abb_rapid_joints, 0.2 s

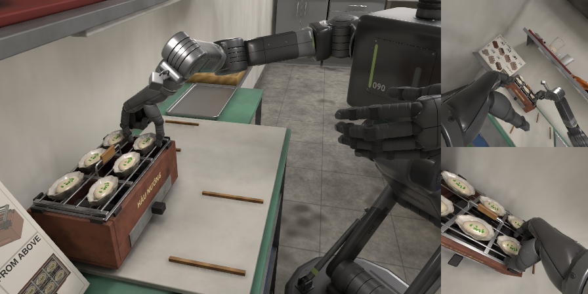R joints 82 28 -66 75 38 -102 82, 631 -235 1008, 2 3 -100, 68 -74 -1, 36, tips 15 12 125, 14 81 125, 7 44 74, -10 40 66, -21 39 59. L joints 41 30 14 120 78 -88 75, 447 201 1203, 8 -97 -23, -99 -10 8, 96, tips 15 12 123, 21 -106 124, 4 -106 125, -13 -107 122, -28 -104 102. Torso joints 289. Base. Camera 863 487 1397, -45 -75 -49, -85 52 -1
T_ROB_R: MoveAbsJ [82.4,27.9,-65.6,75.2,38.1,-102.0,81.9], vmax, fine, tool0;
T_ROB_R: g_MoveTo 36.1;
T_ROB_R: Set_thumb [14.9,11.5,124.5];
T_ROB_R: Set_index [14.4,81.4,125.4];
T_ROB_R: Set_middle [6.5,43.9,74.1];
T_ROB_R: Set_ring [-9.8,40.3,65.8];
T_ROB_R: Set_little [-21.1,38.8,59.4];
T_ROB_L: MoveAbsJ [41.2,30.1,14.3,120.3,78.2,-87.8,74.7], vmax, fine, tool0;
T_ROB_L: g_MoveTo 96.0;
T_ROB_L: Set_thumb [15.0,12.0,123.1];
T_ROB_L: Set_index [21.1,-105.7,124.2];
T_ROB_L: Set_middle [4.0,-106.2,125.3];
T_ROB_L: Set_ring [-12.6,-106.9,121.5];
T_ROB_L: Set_little [-28.2,-104.4,102.2];
Set_torso [288.7];
Set_base [0.0,0.0,0.0];

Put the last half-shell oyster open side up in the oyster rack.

T_ROB_R: MoveAbsJ [82.2,28.2,-65.5,75.7,38.1,-102.1,81.9], vmax, fine, tool0;
T_ROB_R: g_MoveTo 36.7;
T_ROB_R: Set_thumb [14.9,10.8,124.5];
T_ROB_R: Set_index [14.5,81.3,125.3];
T_ROB_R: Set_middle [6.5,43.9,74.6];
T_ROB_R: Set_ring [-9.9,40.4,65.9];
T_ROB_R: Set_little [-20.9,39.6,58.6];
T_ROB_L: Set_index [21.1,-105.6,124.2];
Set_base [-0.1,0.0,0.0];
